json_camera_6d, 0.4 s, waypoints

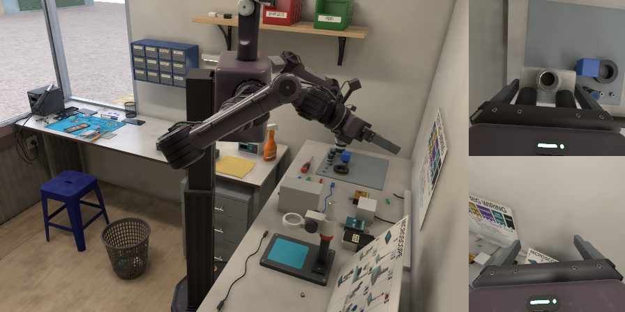R 371 -34 907, 89 44 12, 0 28 -96, 110. L 572 -102 1954, 27 91 31, -44 40 -81, 110. Base. Camera 904, 3 -89 -46
{"right": {"position": [0.371, -0.034, 0.907], "rotation": [0.462, -0.852, -0.249, -0.005, 0.278, -0.961], "gripper": 0.110}, "left": {"position": [0.572, -0.102, 1.954], "rotation": [0.858, -0.086, -0.506, -0.436, 0.401, -0.806], "gripper": 0.110}, "base": [0.000, 0.000, 0.000]}

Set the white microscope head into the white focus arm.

{"right": {"position": [0.371, -0.034, 0.907], "rotation": [0.461, -0.852, -0.249, -0.005, 0.278, -0.961], "gripper": 0.110}, "left": {"position": [0.573, -0.102, 1.954], "rotation": [0.858, -0.087, -0.506, -0.435, 0.402, -0.806], "gripper": 0.070}, "base": [0.000, 0.000, 0.000]}
